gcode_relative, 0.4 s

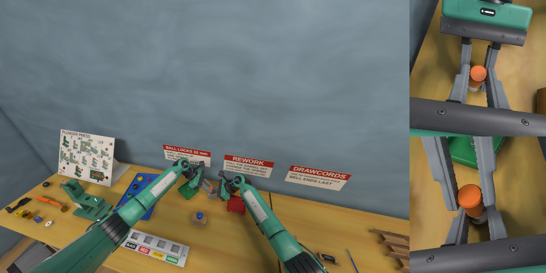R 661 41 17, 5 75 -66, 100 -7 0, 24. L 661 46 66, -6 -74 -67, -100 9 0, 23. Camera 145 12 742, 83 10 -54, 12 -99 0

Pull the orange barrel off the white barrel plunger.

T1 G91 G1 X0.0 Y-0.2 Z3.3 A0.0 B0.0 C0.0 S0.0
T2 G91 G1 X2.6 Y32.0 Z34.8 A0.0 B0.0 C0.0 S0.0
